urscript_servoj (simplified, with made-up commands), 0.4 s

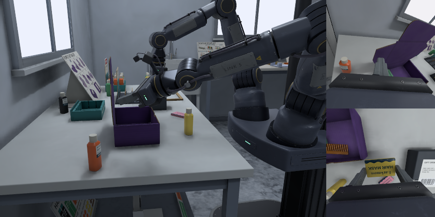R joints -37 31 -38 91 -2 61 6, 497 -186 116, 6 -1 -100, -3 -100 0, 84. L joints 38 38 50 98 -27 2 -11, 646 148 170, 77 -50 -39, -45 -86 23, 0. Torso joints 395. Base. Camera 663 909 353, -17 -95 -27, -98 18 0
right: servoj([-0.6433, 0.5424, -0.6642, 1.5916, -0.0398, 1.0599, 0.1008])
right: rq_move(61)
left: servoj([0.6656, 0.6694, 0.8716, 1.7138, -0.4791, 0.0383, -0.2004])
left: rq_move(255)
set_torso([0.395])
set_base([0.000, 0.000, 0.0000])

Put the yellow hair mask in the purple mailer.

right: servoj([-0.6008, 0.8381, -0.5743, 1.1511, 0.0607, 1.2390, 0.1782])
right: rq_move(79)
left: servoj([0.6724, 0.6827, 0.7484, 1.8275, -0.5136, -0.5114, -0.3679])
set_base([0.000, 0.000, 0.0004])
